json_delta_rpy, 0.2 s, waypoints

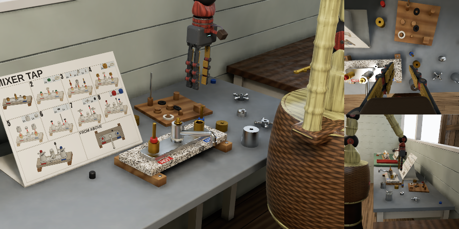R 483 119 186, -1 1 -100, 18 -98 -1, 47. Base. Camera -808 1242 810, 72 -57 -40, -60 -80 4

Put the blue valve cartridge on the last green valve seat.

{"arm": {"position": {"x": 25.6, "y": -39.1, "z": -13.5}, "rotation": {"roll": -0.6, "pitch": -0.3, "yaw": -0.1}}, "base": {"forward": 0.0, "left": 0.2, "turn_left": 0.0}}
